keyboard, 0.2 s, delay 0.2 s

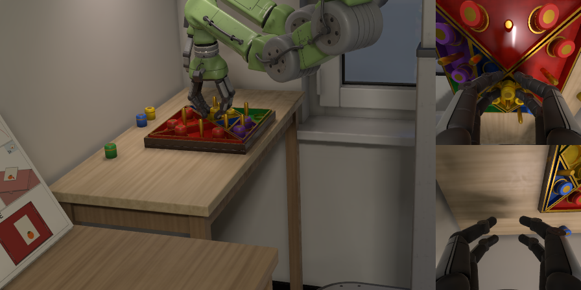R -84 486 1973, -17 98 6, -35 0 -94, 38, tips 18 -27 147, 18 27 147, -18 26 146, -18 -27 146. L -47 545 1741, 3 99 10, -94 0 34, 16, tips 18 16 146, 18 -16 146, -18 -20 148, -18 19 147. Base. Camera 1340, -2 34 94, 100 6 0

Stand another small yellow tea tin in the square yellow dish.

R> x1 L> f2 middle 0 1 0 ring 0 -1 -1
